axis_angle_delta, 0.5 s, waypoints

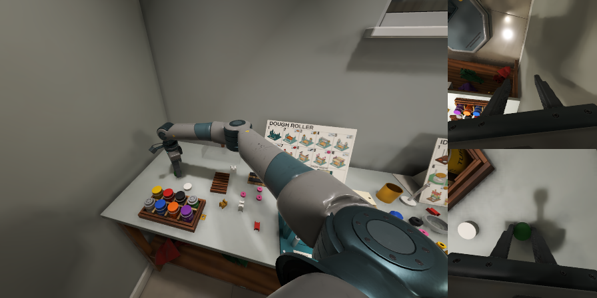R 759 -192 13, 0 0 -100, 100 -9 0, 40. L 435 407 269, 23 -13 -96, 50 87 0, 58. Base. Head -36 36. Camera 126 -50 609, 65 -48 -59, -59 -81 0

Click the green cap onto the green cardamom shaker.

right position: 0.0 0.0 4.0; rotation: -0.47 0.31 -0.83 0.6; gripper: 3.0
left position: 0.0 0.0 0.0; rotation: 0.05 -0.99 0.14 0.2
base: 0.0 0.0 0.0
head: 0.1 0.0
